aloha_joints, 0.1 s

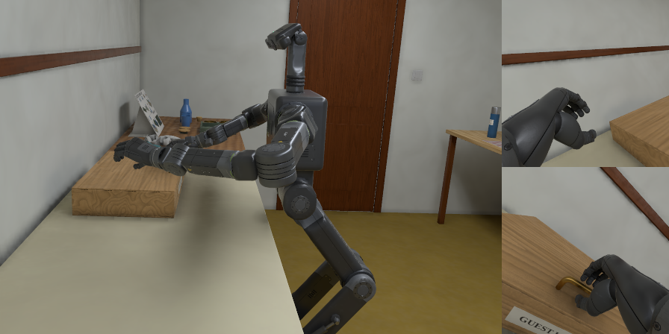R joints 37 73 -61 134 -3 -59 84, 443 -271 952, 48 1 -88, 88 -1 48, 28, tips 15 25 124, 21 68 125, 4 68 125, -12 69 122, -28 71 109. L joints 60 73 -70 112 120 2 -17, 523 214 1077, 46 -65 -60, -73 11 -68, 34, tips 15 -22 125, 21 -71 125, 4 -71 125, -13 -72 122, -27 -74 109. Torso joints 326. Base. Camera 274 1748 1447, -8 -97 -24, -100 7 5
[1.042, 1.278, -1.218, 1.952, 2.101, 0.043, -0.302, 0.35, 0.015, -0.022, 0.125, 0.021, -0.071, 0.125, 0.004, -0.071, 0.125, -0.013, -0.072, 0.122, -0.027, -0.074, 0.109, 0.638, 1.280, -1.072, 2.339, -0.053, -1.021, 1.473, 0.29, 0.015, 0.025, 0.124, 0.021, 0.068, 0.125, 0.004, 0.068, 0.125, -0.012, 0.069, 0.122, -0.028, 0.071, 0.109, 0.326, 0.000, 0.000, 0.000]

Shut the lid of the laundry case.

[1.042, 1.278, -1.218, 1.952, 2.101, 0.043, -0.302, 0.36, 0.015, -0.022, 0.124, 0.021, -0.070, 0.125, 0.004, -0.072, 0.125, -0.013, -0.072, 0.122, -0.027, -0.074, 0.109, 0.641, 1.281, -1.069, 2.344, -0.046, -1.024, 1.470, 0.29, 0.015, 0.025, 0.124, 0.021, 0.068, 0.125, 0.004, 0.068, 0.125, -0.012, 0.069, 0.122, -0.028, 0.071, 0.109, 0.326, 0.000, 0.000, 0.000]
